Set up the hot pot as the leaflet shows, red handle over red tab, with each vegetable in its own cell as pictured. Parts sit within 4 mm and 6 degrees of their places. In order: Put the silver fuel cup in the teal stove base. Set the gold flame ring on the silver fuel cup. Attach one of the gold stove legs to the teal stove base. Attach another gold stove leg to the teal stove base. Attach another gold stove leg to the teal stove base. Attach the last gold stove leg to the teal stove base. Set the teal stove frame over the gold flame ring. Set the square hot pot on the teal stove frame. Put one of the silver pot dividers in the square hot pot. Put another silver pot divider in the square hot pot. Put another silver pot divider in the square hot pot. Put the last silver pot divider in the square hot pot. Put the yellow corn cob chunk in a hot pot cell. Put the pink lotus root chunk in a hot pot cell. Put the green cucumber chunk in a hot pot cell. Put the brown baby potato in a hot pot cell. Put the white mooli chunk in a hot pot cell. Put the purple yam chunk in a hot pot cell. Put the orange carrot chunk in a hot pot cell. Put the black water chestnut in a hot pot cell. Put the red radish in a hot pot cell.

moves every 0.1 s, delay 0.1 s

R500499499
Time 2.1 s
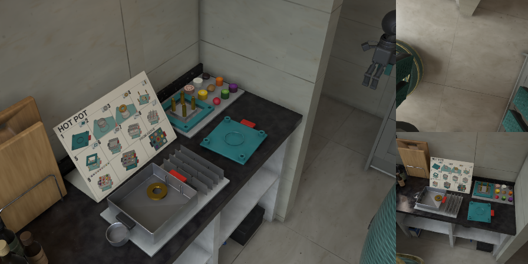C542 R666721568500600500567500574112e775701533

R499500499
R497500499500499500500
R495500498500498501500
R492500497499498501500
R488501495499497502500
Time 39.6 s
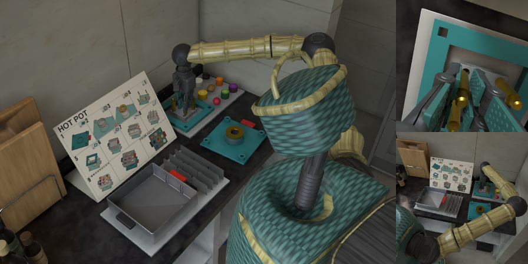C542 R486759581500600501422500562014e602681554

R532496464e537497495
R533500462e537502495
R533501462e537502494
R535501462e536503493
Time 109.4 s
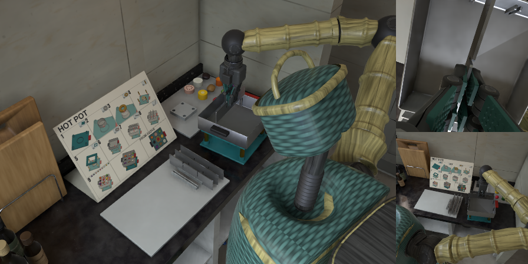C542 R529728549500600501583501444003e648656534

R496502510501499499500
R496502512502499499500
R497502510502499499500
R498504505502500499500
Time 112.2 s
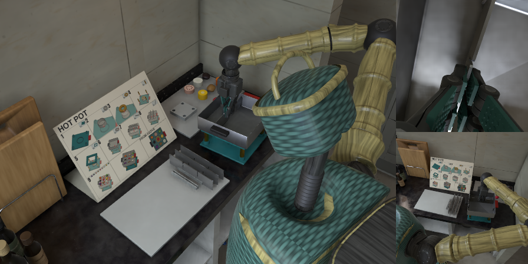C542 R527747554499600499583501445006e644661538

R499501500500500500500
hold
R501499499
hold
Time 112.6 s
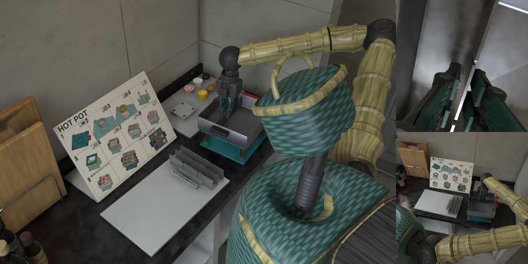C542 R527747555499600499583501445015e644661538

hold
hold
R499490500e502500499
R499479499e502498498
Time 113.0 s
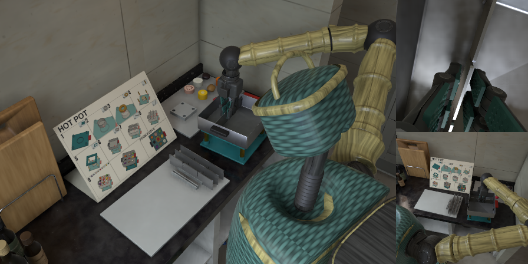C542 R527745555499600499583501445015e644661538

R496473494500496500500
R492473488500491500500
R488481481500486499500
R486492477500483499500
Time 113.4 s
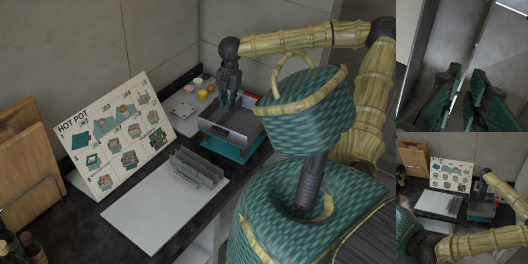C542 R525735551498600499588501453015e644658537

R485498477500483500500e486495503
R485500477500483500500e486497504
R485500476500482500500e484496504
R484499476500482500500
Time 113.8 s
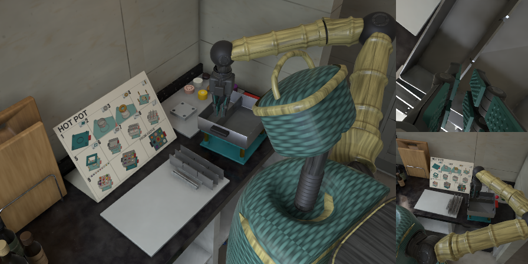C542 R518735541500600500598500478015e638655538

R484500476500482500500
R484500477500482500500
R485500477499482500500e483497503
R485500477499483500500e483498504
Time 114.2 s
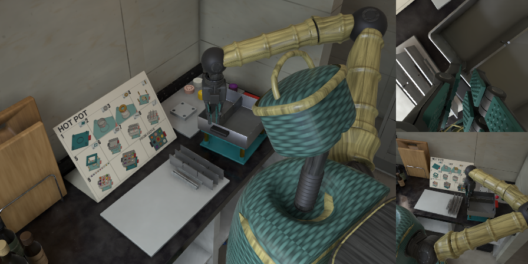C542 R511734530500600500600500506015e630651539

R485500477500483501500e482497503
R484500476500482501500e480495502
R484501476500482500500e479496502
R484503476500482500500e478497503
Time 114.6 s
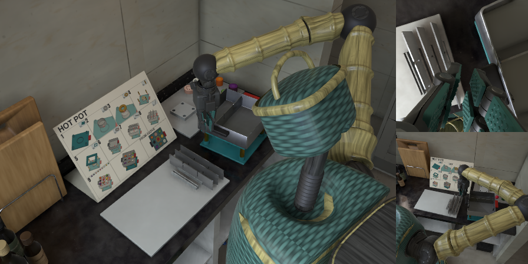C542 R504735520500600500595500533015e621649540

R485506477499482500500e477498503
R485508477499483500500e477499503
R485513476500483500500e474502504
R484518477500483500500
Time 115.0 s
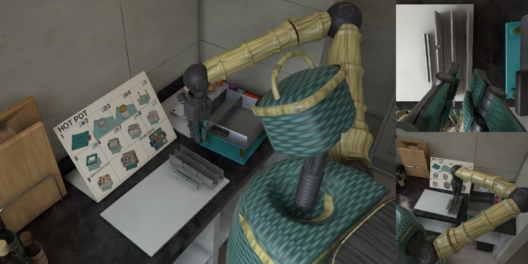C542 R498738509500600500582500557015e610648541

R486527479500484500500
R488535482500486501500e473512507
R492535488499491501500e479516508
R496530494499495500500e486513507
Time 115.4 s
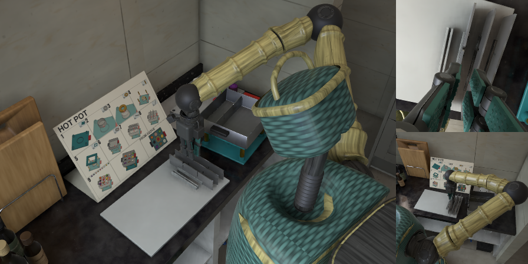C542 R492751501500600500567500574015e597651544

R499521497e492509505
R500514498e496506503
R499506499e498504502
Re500501501
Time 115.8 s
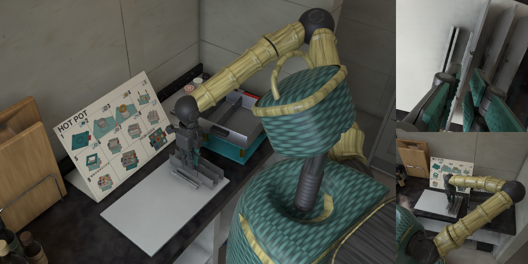C542 R491759500501600499565500576015e592655546

R500500500
R501500500
hold
hold
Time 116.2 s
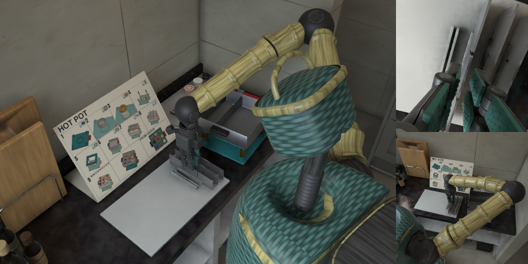C542 R491759500500600499565500576015e592656546

hold
R500500501
hold
hold
hold
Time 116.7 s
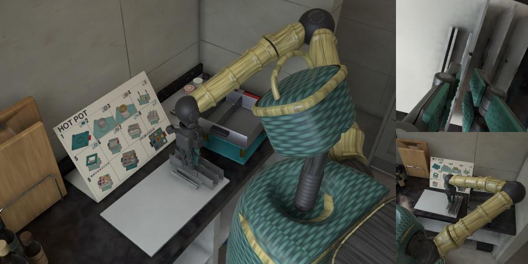C542 R491759500500600499565500576015e592656546

R499506500
R499513501501500501500
R500517501
R500517500e495510504
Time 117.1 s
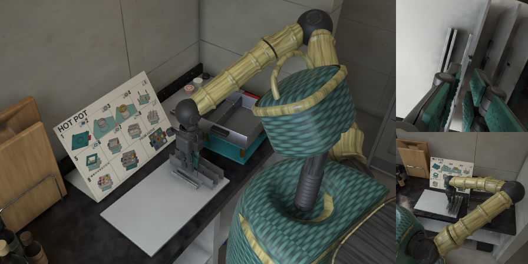C542 R491764500500600500565500576015e591657546

R500513500
R500509500
R500505499
hold
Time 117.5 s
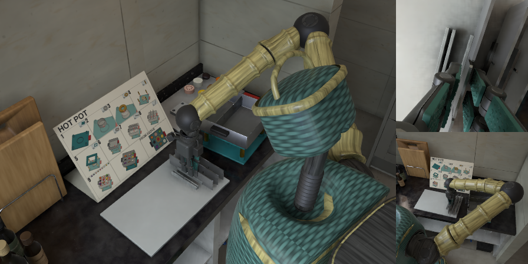C542 R491769500500600500565500576015e589660547

hold
R500499500500500500485
hold
hold
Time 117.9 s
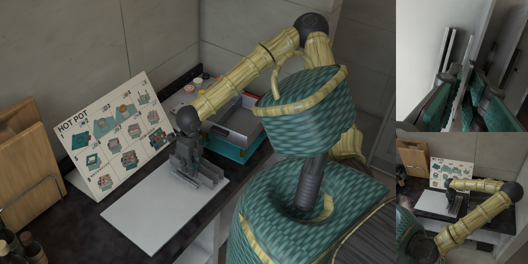C542 R491769500499600500565500576005e589660548

hold
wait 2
R500490500
R500478500
R501464500500501500500e515486495
